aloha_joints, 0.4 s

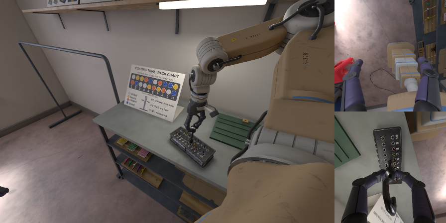R joints -13 125 16 128 -66 24 65, 280 -423 958, 0 0 -100, 20 98 0, 18, tips 0 -18 145, 0 17 146. L joints 134 15 -111 89 -84 40 -112, 399 178 1058, 0 0 -100, 0 -100 0, 126, tips 0 75 146, 0 -74 147. Torso joints 449. Base. Head -45 36. Camera 86 -64 1333, 57 -57 -59, -71 -71 0
[2.339, 0.270, -1.932, 1.555, -1.458, 0.701, -1.947, 1.00, 0.000, 0.075, 0.146, 0.000, -0.074, 0.147, -0.235, 2.183, 0.279, 2.243, -1.148, 0.420, 1.134, 0.14, 0.000, -0.018, 0.145, 0.000, 0.017, 0.146, 0.449, 0.000, 0.000, 0.000, -0.785, 0.630]

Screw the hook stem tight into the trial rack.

[2.339, 0.270, -1.932, 1.554, -1.457, 0.701, -1.948, 1.00, 0.000, 0.075, 0.146, 0.000, -0.074, 0.147, -0.242, 2.186, 0.287, 2.239, -1.149, 0.417, 1.257, 0.02, 0.000, 0.002, 0.136, 0.000, -0.013, 0.131, 0.449, 0.000, 0.000, 0.000, -0.785, 0.630]
